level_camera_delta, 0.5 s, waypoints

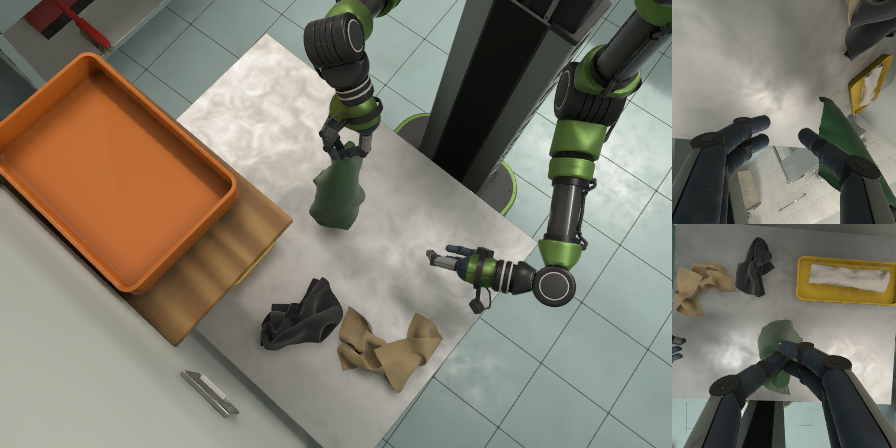R 4 1009 440, -22 95 -23, -84 -6 54, 0, tips 0 -6 144, 12 4 147, -12 5 146. L 211 1174 283, -49 75 44, -86 -49 -12, 31, tips 0 24 145, 12 -23 146, -12 -23 147. Base. Camera 2141, 0 96 28, 100 0 0

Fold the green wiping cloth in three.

R503472486499525490500t500523486i500481490m500481490 L495502488536474498501t500500500i500500500m500500500 B500500500
